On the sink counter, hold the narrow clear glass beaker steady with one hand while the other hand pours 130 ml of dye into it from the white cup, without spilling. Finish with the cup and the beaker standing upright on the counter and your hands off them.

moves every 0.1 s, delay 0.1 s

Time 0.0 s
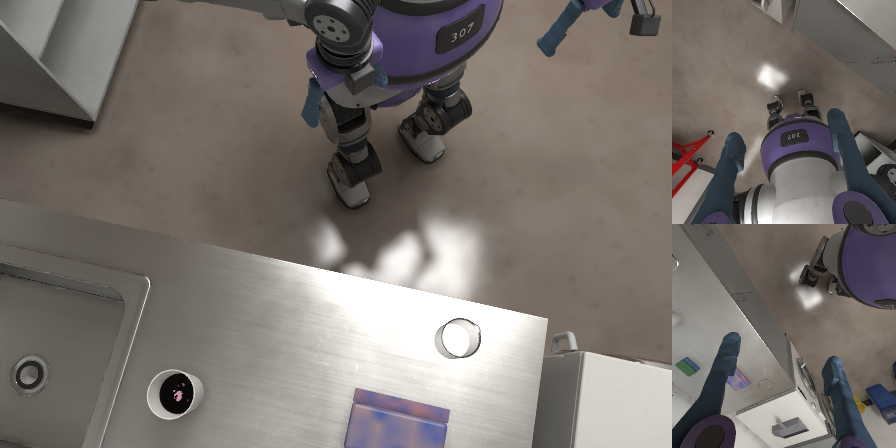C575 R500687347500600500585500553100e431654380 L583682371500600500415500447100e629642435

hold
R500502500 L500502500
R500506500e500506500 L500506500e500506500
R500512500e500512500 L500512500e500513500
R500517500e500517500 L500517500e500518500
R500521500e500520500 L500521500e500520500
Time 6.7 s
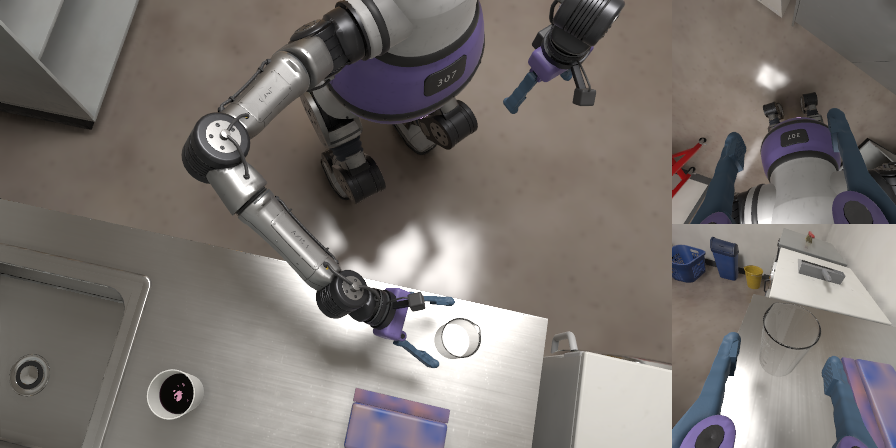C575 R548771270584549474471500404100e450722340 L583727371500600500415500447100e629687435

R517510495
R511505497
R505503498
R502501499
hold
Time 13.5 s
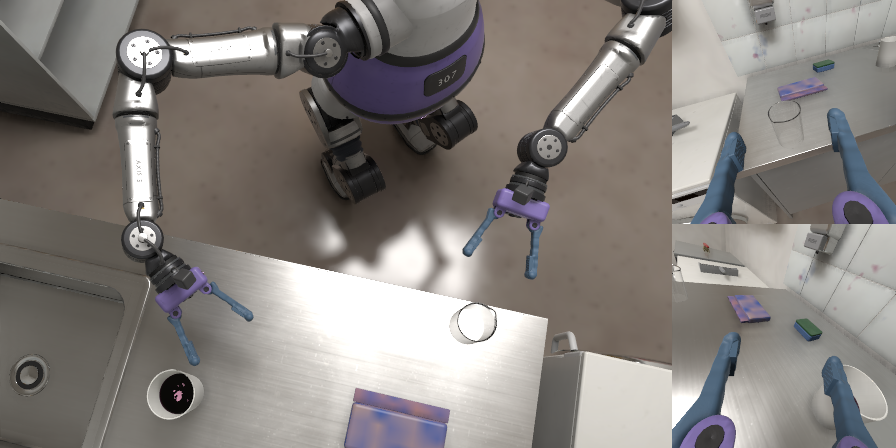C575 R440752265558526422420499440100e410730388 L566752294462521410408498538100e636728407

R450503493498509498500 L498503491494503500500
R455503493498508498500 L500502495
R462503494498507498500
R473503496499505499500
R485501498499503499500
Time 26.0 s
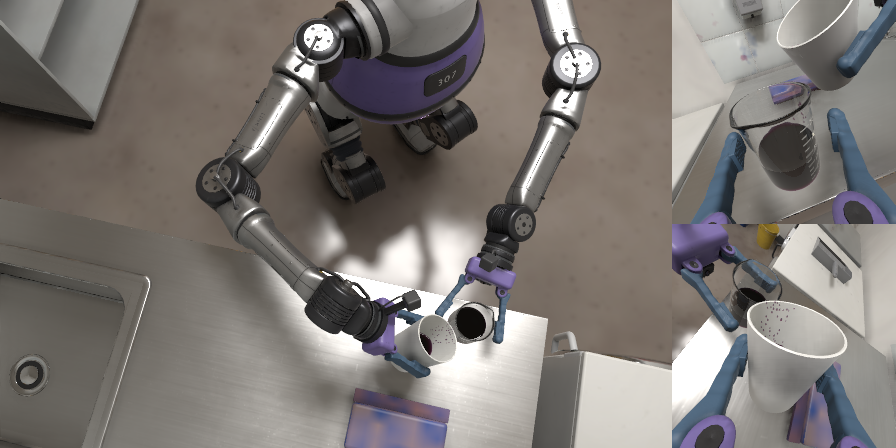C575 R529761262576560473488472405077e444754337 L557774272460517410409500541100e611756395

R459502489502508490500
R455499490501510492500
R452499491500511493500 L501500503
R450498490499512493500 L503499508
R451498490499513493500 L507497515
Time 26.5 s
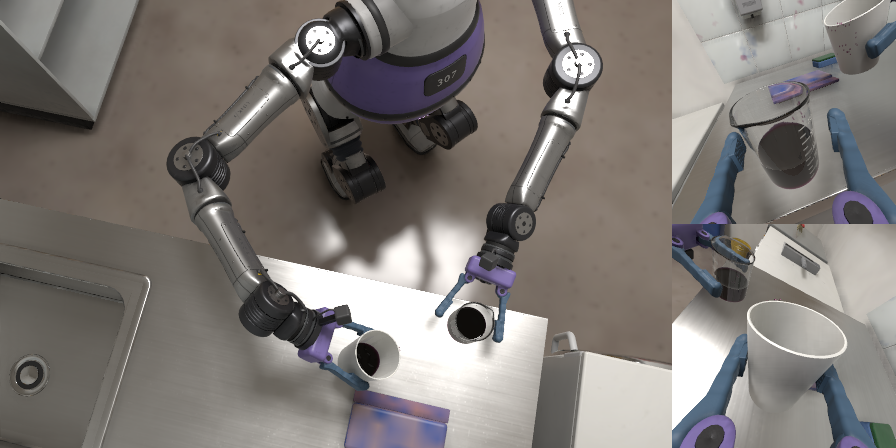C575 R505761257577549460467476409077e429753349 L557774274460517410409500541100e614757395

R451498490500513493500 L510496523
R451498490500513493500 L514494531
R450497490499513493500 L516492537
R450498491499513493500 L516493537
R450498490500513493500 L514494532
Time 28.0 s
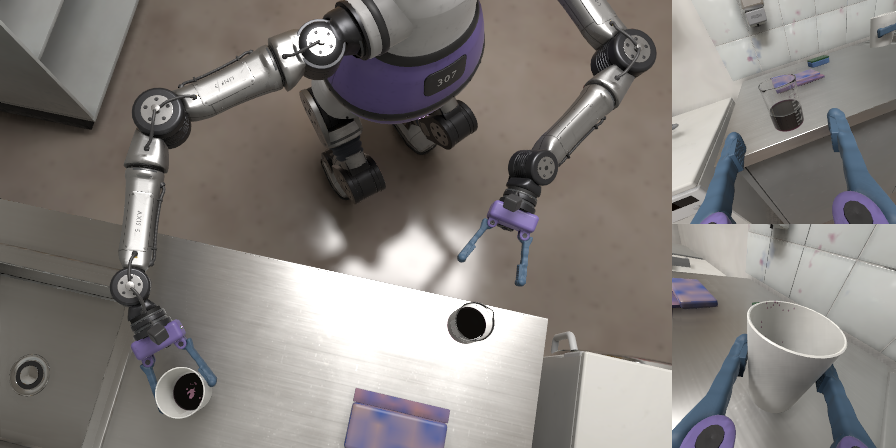C575 R428766243545521413411500454077e414749370 L568769298460517410409500541100e643765408

R495504499
R499501500
hold
hold
hold
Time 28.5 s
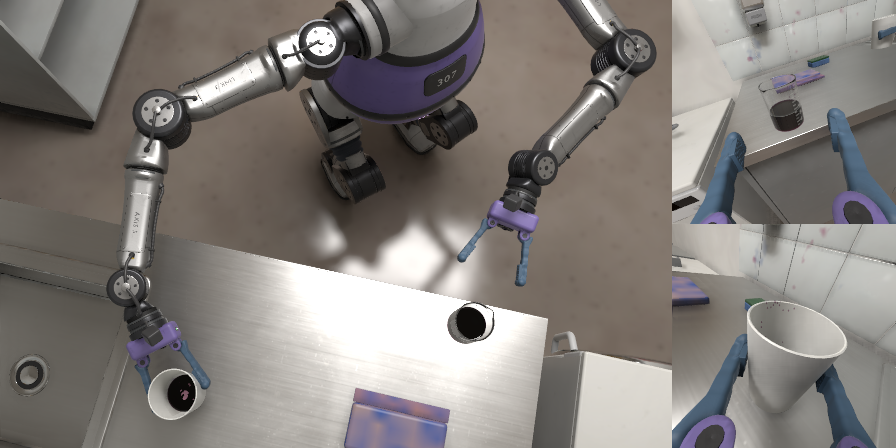C575 R427767242545521413411500454077e414749369 L568769298460517410409500541100e643765408

hold
R500502500
R500504500500500499500
R500506500
R500509501
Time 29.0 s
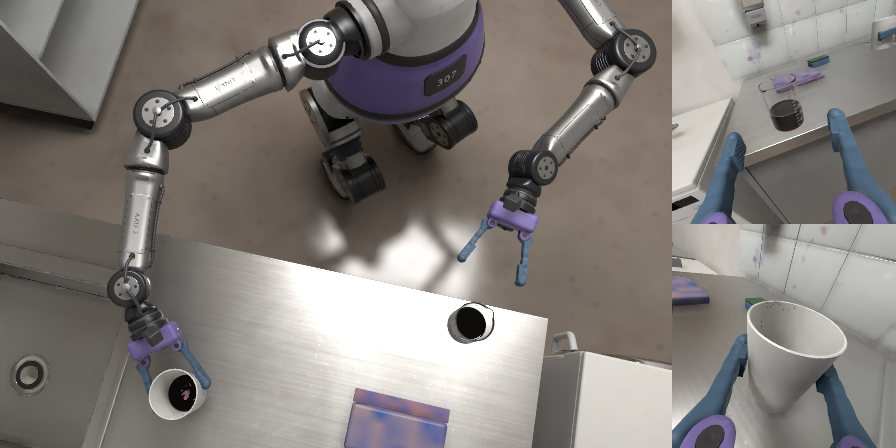C575 R427769242545521413411501454077e414749369 L568769298460517410409500541100e643765408

R501510501
R500509501
R500507500
R500505500
hold
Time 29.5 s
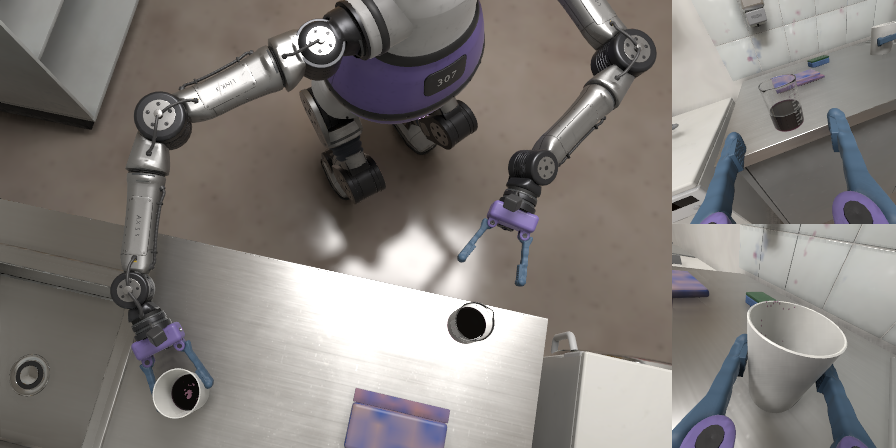C575 R427773243545521413411501454077e414750369 L568769298460517410409500541100e643765408

R500501500500500500523
R500501500
hold
hold
hold
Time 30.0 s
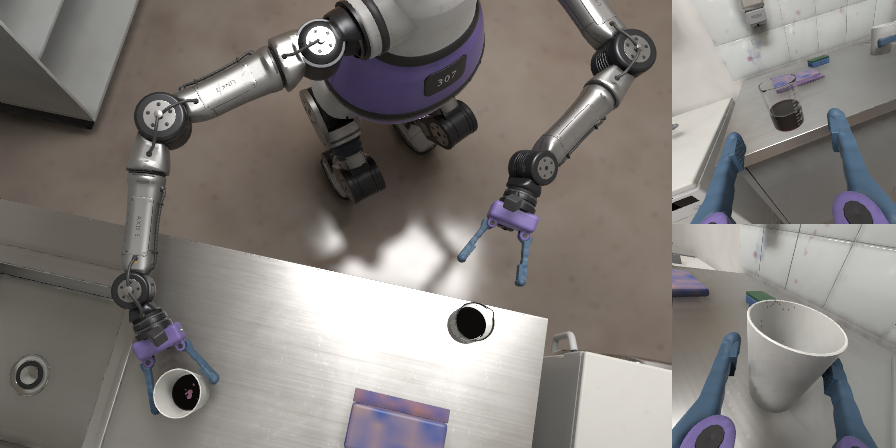C575 R427774243545521413411501454100e414750369 L568769298460517410409500541100e643765408

R498499503
R496499507
R492497515
R489494523
R484492531
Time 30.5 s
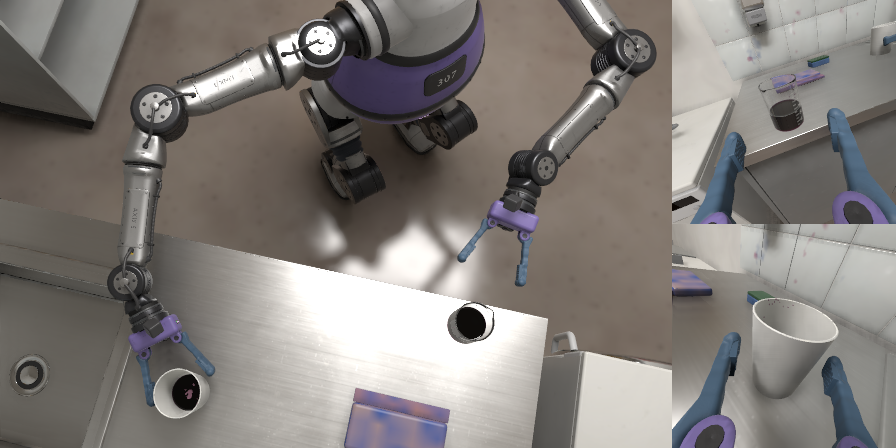C575 R423772251545521413411501455100e411748376 L568769298460517410409500541100e643765408

R481492535
R482492534
R485493530
R489495522
R493497513
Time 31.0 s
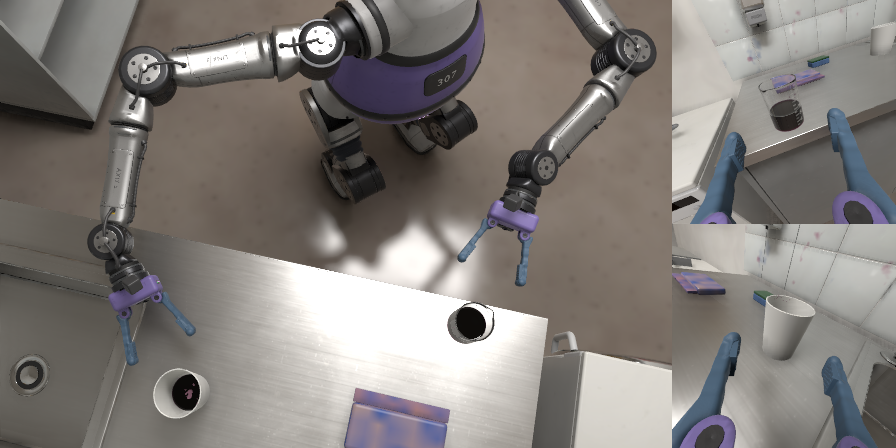C575 R415768266544521413411501455100e407744392 L568769298460516410409500541100e643765408

R497499506
hold
hold
hold
hold
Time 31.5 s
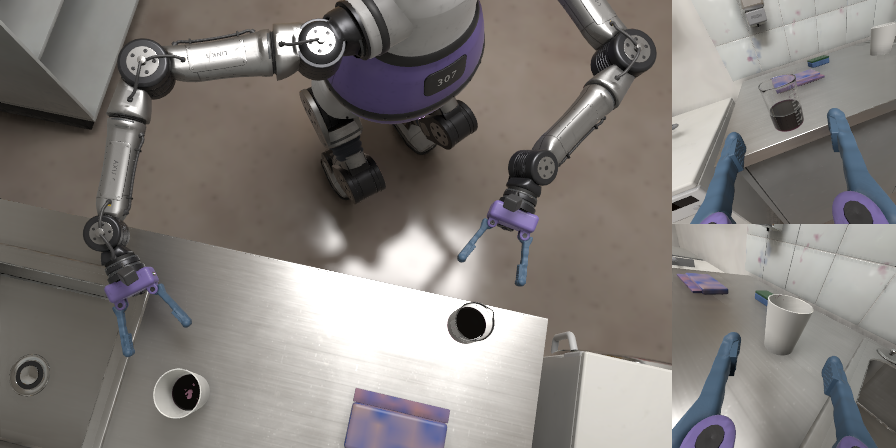C575 R414768268545521413411501454100e407744393 L568769298460517410409500541100e643765408

hold
hold
hold
hold
hold
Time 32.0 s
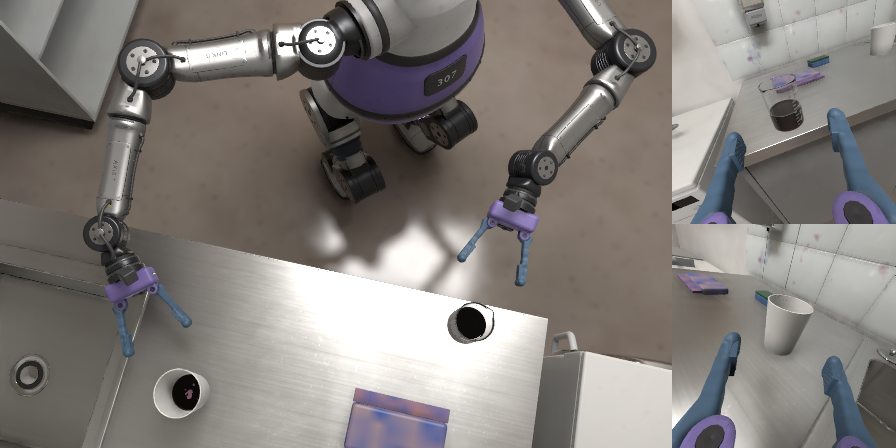C575 R414768268545521413411501454100e407744393 L568769298460517410409500541100e643765408

hold
hold
hold
hold
hold
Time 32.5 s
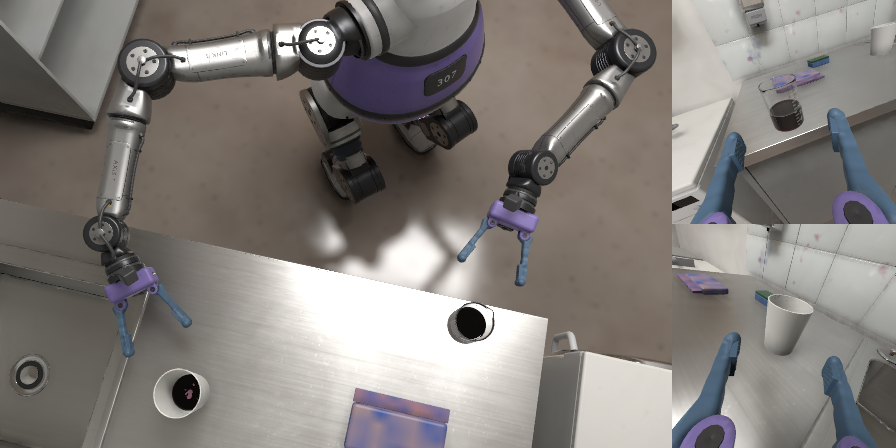C575 R415768268545521413411501454100e407744393 L568769298460517410409500541100e643765408

hold
hold
hold
hold
hold
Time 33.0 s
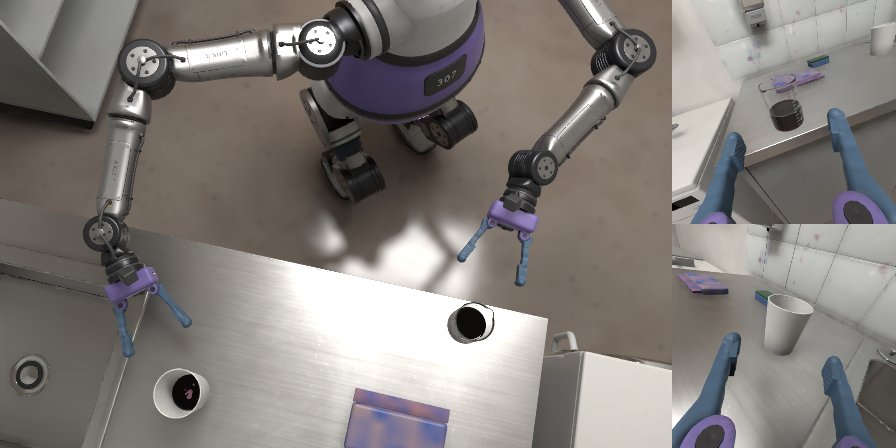C575 R415768268545521413411501454100e407744393 L568769298460517410409500541100e643765408

done
